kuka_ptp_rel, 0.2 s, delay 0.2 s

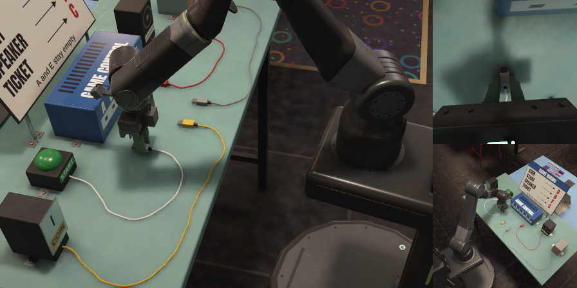R joints -29 46 84 0 50 19, 543 197 18, 0 0 -100, 19 -98 0, 17. Torso joints 448. Base. Camera -41 977 966, 32 -63 -71, -91 -40 -5

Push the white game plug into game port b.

PTP_REL {A1 2.78, A2 -2.14, A3 -1.70, A4 -0.02, A5 3.90, A6 -2.26}
GRIP(0.0)
